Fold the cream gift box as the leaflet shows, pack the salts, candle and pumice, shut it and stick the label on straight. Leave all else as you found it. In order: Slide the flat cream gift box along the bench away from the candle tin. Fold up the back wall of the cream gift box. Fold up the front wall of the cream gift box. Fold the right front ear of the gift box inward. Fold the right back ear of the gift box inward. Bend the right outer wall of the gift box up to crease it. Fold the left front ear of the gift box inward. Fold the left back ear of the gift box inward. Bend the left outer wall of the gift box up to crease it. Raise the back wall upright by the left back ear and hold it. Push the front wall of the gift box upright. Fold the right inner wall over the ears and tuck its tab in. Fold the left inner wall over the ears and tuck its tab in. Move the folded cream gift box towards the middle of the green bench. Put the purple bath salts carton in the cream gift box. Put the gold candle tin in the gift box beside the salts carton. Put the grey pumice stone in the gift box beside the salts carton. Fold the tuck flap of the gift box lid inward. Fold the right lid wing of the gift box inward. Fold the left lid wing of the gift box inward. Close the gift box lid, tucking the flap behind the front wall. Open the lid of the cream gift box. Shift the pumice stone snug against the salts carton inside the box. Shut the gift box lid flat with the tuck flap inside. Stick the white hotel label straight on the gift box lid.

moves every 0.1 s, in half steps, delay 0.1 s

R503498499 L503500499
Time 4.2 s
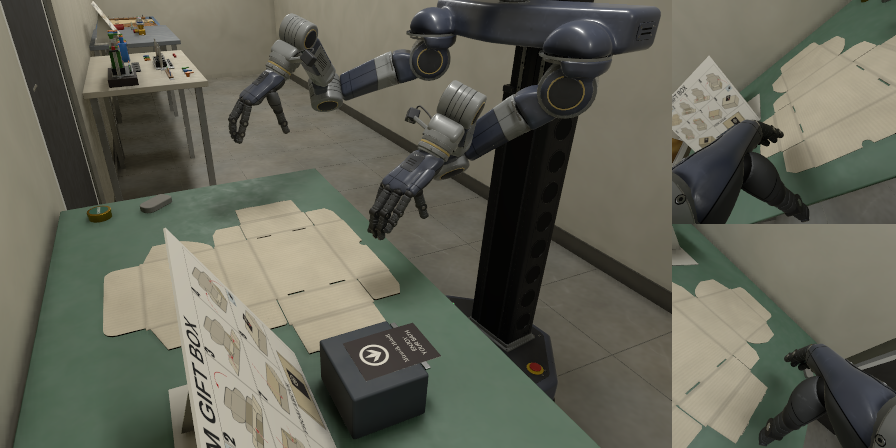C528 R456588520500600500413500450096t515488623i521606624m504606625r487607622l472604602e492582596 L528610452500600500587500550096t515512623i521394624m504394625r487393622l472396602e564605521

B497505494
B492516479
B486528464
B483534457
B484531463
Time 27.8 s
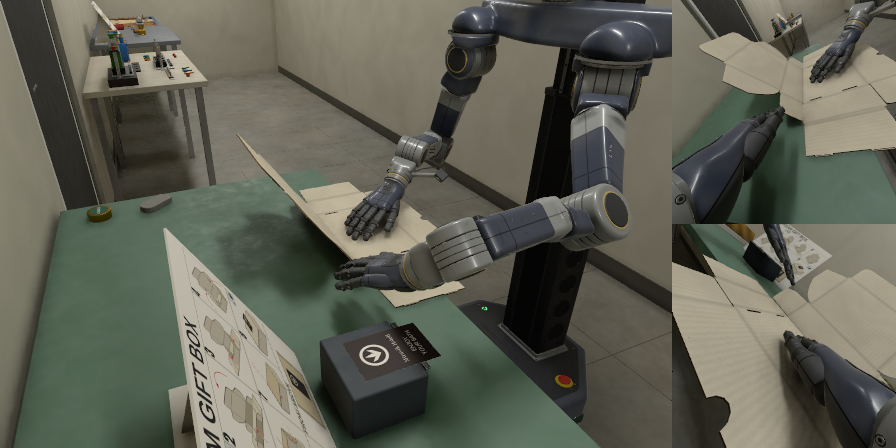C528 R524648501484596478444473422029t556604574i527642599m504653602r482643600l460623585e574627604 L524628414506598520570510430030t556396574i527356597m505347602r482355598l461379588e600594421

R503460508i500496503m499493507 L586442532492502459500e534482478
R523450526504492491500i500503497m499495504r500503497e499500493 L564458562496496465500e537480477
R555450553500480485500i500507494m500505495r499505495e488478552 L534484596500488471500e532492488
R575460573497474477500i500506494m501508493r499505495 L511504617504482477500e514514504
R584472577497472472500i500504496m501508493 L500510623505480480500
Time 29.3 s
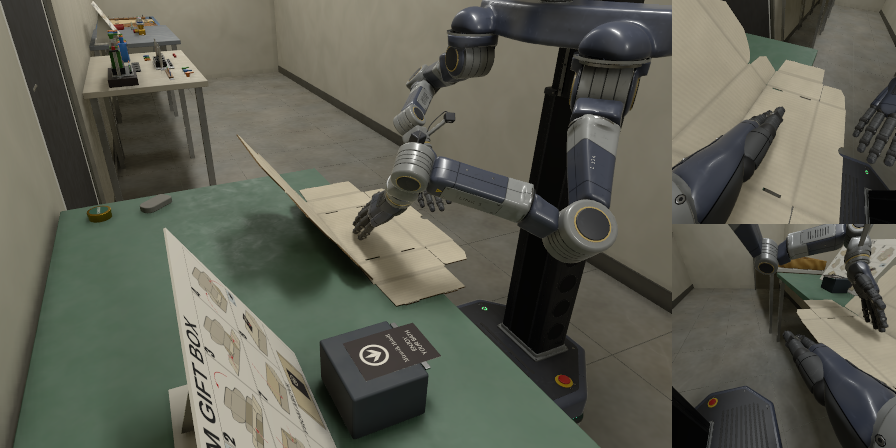C528 R571639538550586485480494402030t556604575i527644597m505654602r482645598l460623585e570589645 L534628482547580538583474451030t556396574i527356597m505347602r482355598l461379588e601605428

R502500501500500500500
R502500501
hold
R503516493495500498500e493502497 L501508503
R503544484487502494500e491512491 L502520505
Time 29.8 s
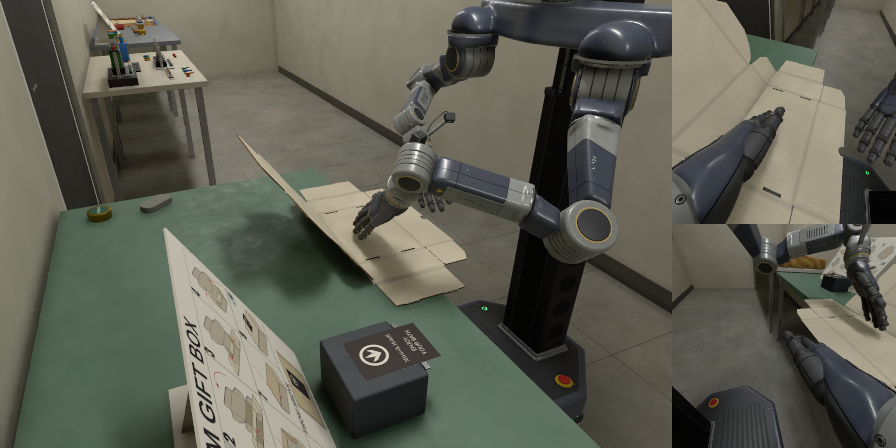C528 R572639537550585484479494402030t556604575i527644597m505654602r482645598l460623585e570589645 L534628482547580538583474451030t556396574i527356597m505347602r482355598l461379588e602605428

R504564477482502492500e503534484 L505528502
R503568475480502491500e507544479 L512528492
R491556472480502495500e507546475 L515528485r499500500
R471544467483504503500e509550469 L516532483r497502502
R457528463483504508500e512550468 L514530484m499500500r496504504l497500499
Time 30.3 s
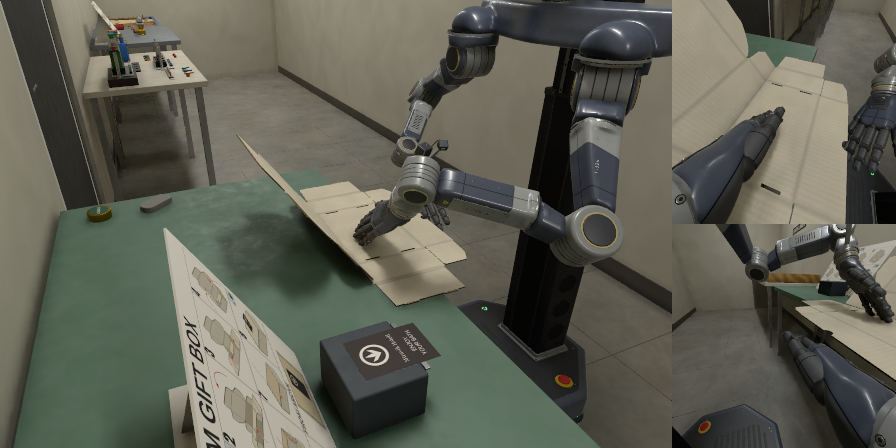C528 R569655529554578468477478405030t556604575i527644597m505654602r482645598l460623585e571600639 L535634481544581538584478450030t556396574i527356597m506346601r488351592l465376585e606608430

R454512462483504510500e509544469 Lr495505506l496501499
R469484471486506507500e505522485 Lm497502502r493505506l495501500
R495454487491506500500e491484511 Lm497502503r492506508l495504503
R507436494494508493500e485466524 Lm496503503r491507509l493502500
R508430493492508488500e494472519 Lm496503504r490508510l492502500
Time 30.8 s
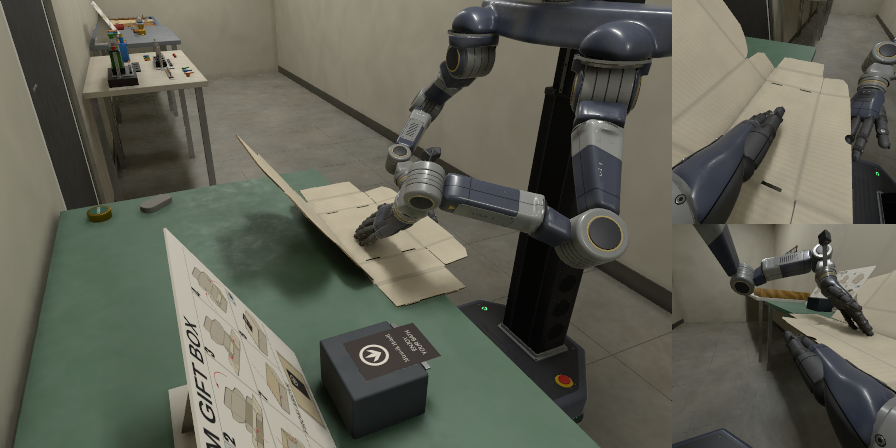C528 R563651523550575458473467410030t556604575i527644597m505653602r482645598l460623585e571604636 L536635480542582538584481450030t556396574i527356597m507345600r489351592l466376584e608609430

R501428487494512484500m500497503e499482513 Lm495503503l489503499
R495430482496514480500m501502497e491482511 Lr489509510l491504502
R483434479502518481500m501503495e467470509 L507522494497496481500r489510511l490503499
R474438475511522485500m501506492e438454507 Lm495505505r488511512l490502499
R467452476520518494500m500505494e400428499 Lm495505506r488511512l489503500
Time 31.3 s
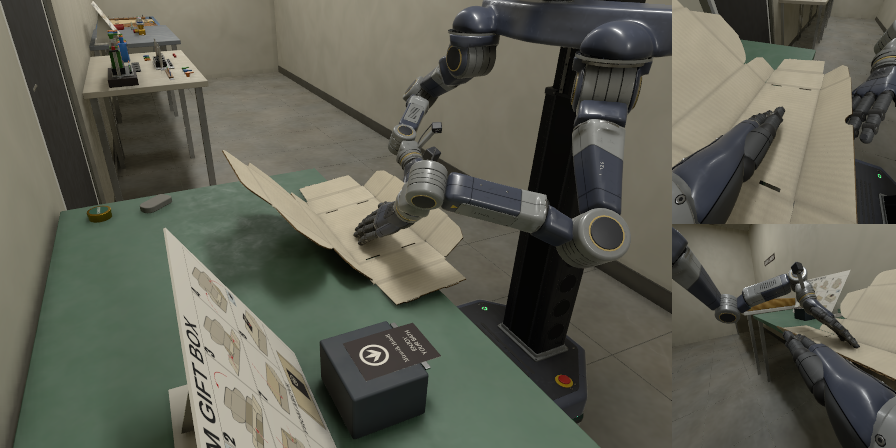C528 R562631518555567450454474415028t556604575i527644597m505649606r482644599l460623585e562594640 L536634480540583539585483450030t556396574i527356597m506345600r487351592l461375580e609610431

R462468481524510504500m500506493r500501498e378408483 Lr487512512
R460478482526506511500m500506493e389408470 Lm495505506r487513513l493503503
R455484482528502521500l500501500e411430458 Lm496506506r486514513l495503504
R449498486535496533500m499503496r499506494l500501499e426454449 Lm497506506r486514513l495504504
R443512490542492543500m499500501r499506494l499503497e429468438 Lr488514513l497504505
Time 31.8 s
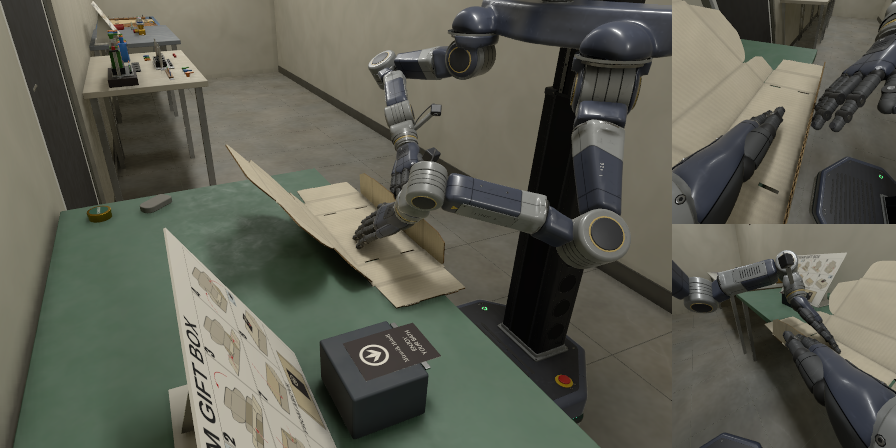C528 R552626514544585470455492411032t556604575i527644597m505656598r483642600l461620588e534573630 L535634480540583539585483450029t556396574i527356597m501348603r482352593l454375580e609610430

R442522494542488547500m500498503l498504495e431464425 Lm500504504r488514513l498504505
R457518503531488538500m500497504r497504495l498502497e455468449 Lr489514514l498504506
R491502520509496515500l499501498e502484505 Lm501503504r489515514l500504506
R518490534492502494500r495502497l501500500e538496552 L511522496m501502503r489516515l501504506
R530484542486502487500 Lr489518516l502505506
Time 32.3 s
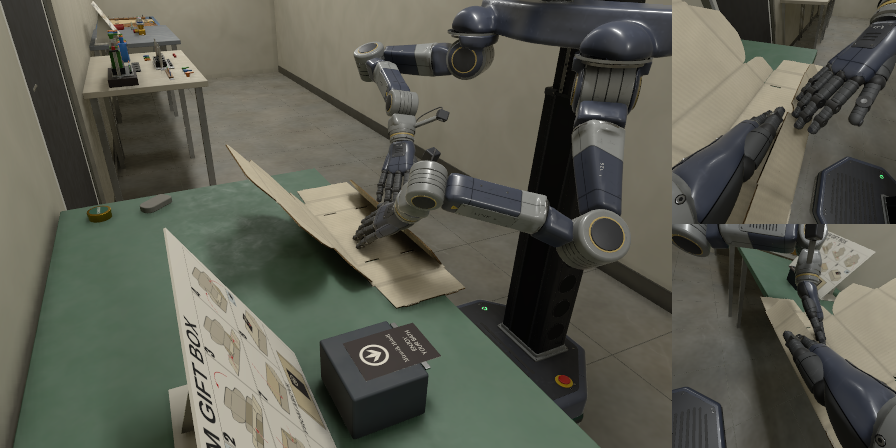C528 R545628516524597489463498407030t556604575i527644597m504654602r484647595l460623584e525567621 L535634479539583539585483450029t556396574i527356597m503348604r482352594l455375582e609610430

R530480555488496492500r499499502l499499501 Lm501502502r489518517l500506507
R527476582498484505500 Lr489519517l501506507
R518478598504476515500r499498502 Lr489520517l501507508
R507488591506474516500r500499500 Lm501500500r489519516l502507508
R498496582504474515500r501499500 Lm501499499r489519516
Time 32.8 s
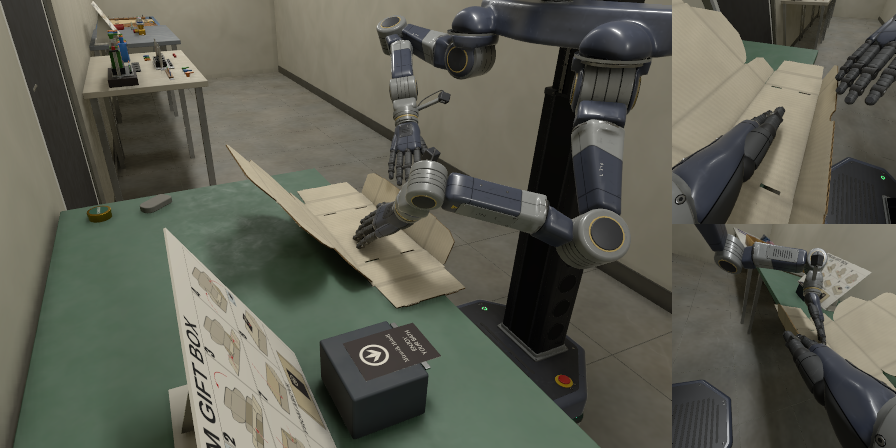C528 R551622536523597487476492403030t556604575i527644597m504653602r482645597l460623585e543551640 L535634479539583539585483451028t556396574i527356597m504350605r483354596l456377584e609610430

R486506581502470516500r501500501 Lr489520517l503507507
R468522582498464519500 Lm500498497r488520517l503507507
R452534584497460521500e574560525 Ll503506507
R442542586499460522500e546550510 Lm500498498r488521517l502506507
R441550583501464518500e524542504 Ll502506506
